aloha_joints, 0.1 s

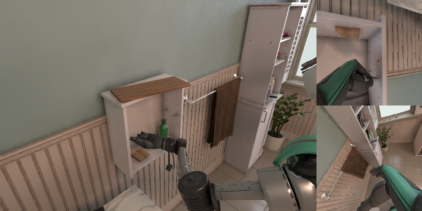R joints 88 142 -41 127 111 -78 105, 248 -489 427, 74 36 -57, 11 -90 -42, 96, tips 15 -12 123, 21 106 124, 4 106 125, -13 107 122, -28 104 102. L joints 63 32 -81 77 -30 -80 -38, 661 285 169, 43 72 55, -81 4 59, 0, tips 15 -44 123, 16 -58 127, 7 -43 74, -10 -40 66, -21 -39 59. Torso joints 325. Camera 43 686 704, 66 -60 -45, -68 -73 -2
[1.098, 0.557, -1.421, 1.336, -0.527, -1.403, -0.671, 0.00, 0.015, -0.044, 0.123, 0.016, -0.058, 0.127, 0.007, -0.043, 0.074, -0.010, -0.040, 0.066, -0.021, -0.039, 0.059, 1.531, 2.478, -0.721, 2.224, 1.946, -1.364, 1.839, 1.00, 0.015, -0.012, 0.123, 0.021, 0.106, 0.124, 0.004, 0.106, 0.125, -0.013, 0.107, 0.122, -0.028, 0.104, 0.102, 0.325]

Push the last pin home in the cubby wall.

[1.097, 0.597, -1.411, 1.340, -0.520, -1.413, -0.664, 0.01, 0.016, -0.052, 0.121, 0.018, -0.039, 0.121, 0.007, -0.043, 0.071, -0.010, -0.040, 0.063, -0.021, -0.039, 0.056, 1.531, 2.478, -0.720, 2.224, 1.946, -1.364, 1.839, 1.00, 0.015, -0.012, 0.123, 0.021, 0.106, 0.124, 0.004, 0.106, 0.125, -0.013, 0.107, 0.122, -0.028, 0.104, 0.102, 0.325]
